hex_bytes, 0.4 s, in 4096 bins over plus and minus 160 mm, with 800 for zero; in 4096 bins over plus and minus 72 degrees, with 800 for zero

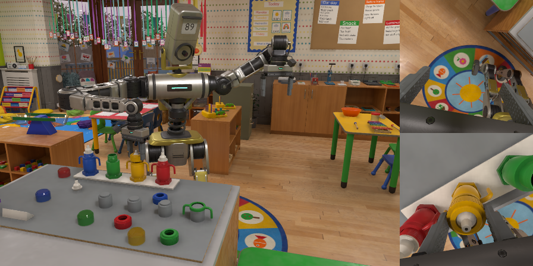R -262 446 1239, 1 100 0, -86 0 52, 54. L 329 201 1356, 0 100 0, -98 0 -21, 110. Base. Camera 571, 0 27 96, 100 0 0

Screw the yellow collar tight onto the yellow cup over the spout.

7FC8048078007FCCE4907800800800800800800000800800800
